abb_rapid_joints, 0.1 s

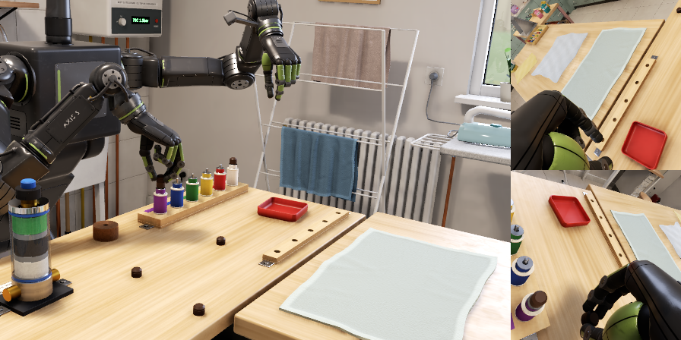R joints 52 31 -35 122 58 -98 20, 441 -98 128, 0 0 -100, 76 65 0, 11, tips 15 34 124, 24 59 125, 6 60 126, -10 42 57, -22 41 51. L joints 90 48 -52 95 82 -92 16, 521 221 282, 0 0 -100, -88 47 0, 8, tips 15 -30 125, 16 -64 126, 6 -43 74, -10 -40 66, -21 -39 59. Torso joints 389. Base. Camera 1220 -1014 476, -50 83 -26, 85 53 6
T_ROB_R: MoveAbsJ [52.3,31.3,-34.7,121.7,57.5,-98.4,20.2], vmax, fine, tool0;
T_ROB_R: g_MoveTo 11.0;
T_ROB_R: Set_thumb [15.1,33.7,124.2];
T_ROB_R: Set_index [24.1,59.4,125.2];
T_ROB_R: Set_middle [6.0,60.0,125.6];
T_ROB_R: Set_ring [-9.9,41.7,56.6];
T_ROB_R: Set_little [-21.8,41.1,51.5];
T_ROB_L: MoveAbsJ [89.8,47.6,-51.9,95.1,81.5,-92.5,16.0], vmax, fine, tool0;
T_ROB_L: g_MoveTo 8.3;
T_ROB_L: Set_thumb [15.0,-30.3,124.5];
T_ROB_L: Set_index [15.6,-64.1,126.0];
T_ROB_L: Set_middle [6.3,-43.0,73.7];
T_ROB_L: Set_ring [-10.1,-40.0,65.8];
T_ROB_L: Set_little [-21.1,-39.2,59.4];
Set_torso [388.9];
Set_base [0.0,0.0,0.0];

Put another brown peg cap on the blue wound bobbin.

T_ROB_R: MoveAbsJ [56.8,25.8,-41.2,123.2,55.1,-100.6,28.5], vmax, fine, tool0;
T_ROB_R: g_MoveTo 0.0;
T_ROB_R: Set_thumb [16.0,45.2,120.4];
T_ROB_R: Set_index [22.9,53.7,123.4];
T_ROB_R: Set_middle [5.9,54.1,123.4];
T_ROB_R: Set_ring [-10.7,42.2,56.1];
T_ROB_R: Set_little [-21.4,40.9,51.6];
T_ROB_L: MoveAbsJ [90.0,47.5,-51.9,94.9,81.6,-92.6,16.0], vmax, fine, tool0;
T_ROB_L: g_MoveTo 8.5;
T_ROB_L: Set_thumb [15.0,-30.3,124.7];
T_ROB_L: Set_index [15.3,-64.2,125.6];
T_ROB_L: Set_middle [6.2,-43.1,73.9];
T_ROB_L: Set_ring [-10.2,-39.8,65.7];
T_ROB_L: Set_little [-21.1,-39.2,58.7];
Set_torso [387.4];
Set_base [0.0,0.1,0.0];
